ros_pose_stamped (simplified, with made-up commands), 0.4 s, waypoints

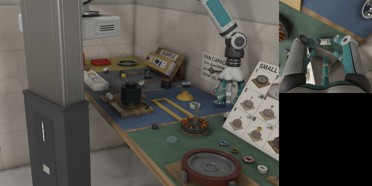R 448 -481 85, -9 -6 -99, 63 -78 -1, 54, tips 0 -35 146, 34 -11 146, 20 28 146, -21 29 147, -33 -11 146. Base. Camera -742 -1060 544, 69 64 -32, 68 -73 2
pose: {position: {x: 0.4481, y: -0.4807, z: 0.0854}, orientation: {x: 0.941, y: 0.334, z: -0.051, w: 0.014}}
gripper: {position: 0.0538}
thumb: {thumb_x: 0.0000, thumb_y: -0.0349, thumb_z: 0.1463}
index: {index_x: 0.0336, index_y: -0.0109, index_z: 0.1462}
middle: {middle_x: 0.0204, middle_y: 0.0279, middle_z: 0.1464}
ring: {ring_x: -0.0207, ring_y: 0.0285, ring_z: 0.1469}
little: {little_x: -0.0333, little_y: -0.0110, little_z: 0.1464}
base: {forward: 0.0000, left: 0.0000, turn_left: 0.000}

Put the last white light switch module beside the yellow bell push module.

pose: {position: {x: 0.4426, y: -0.4842, z: 0.0277}, orientation: {x: 0.941, y: 0.334, z: -0.050, w: 0.015}}
gripper: {position: 0.0537}
thumb: {thumb_x: 0.0000, thumb_y: -0.0351, thumb_z: 0.1463}
index: {index_x: 0.0339, index_y: -0.0111, index_z: 0.1463}
middle: {middle_x: 0.0206, middle_y: 0.0282, middle_z: 0.1465}
ring: {ring_x: -0.0204, ring_y: 0.0284, ring_z: 0.1464}
little: {little_x: -0.0336, little_y: -0.0112, little_z: 0.1465}
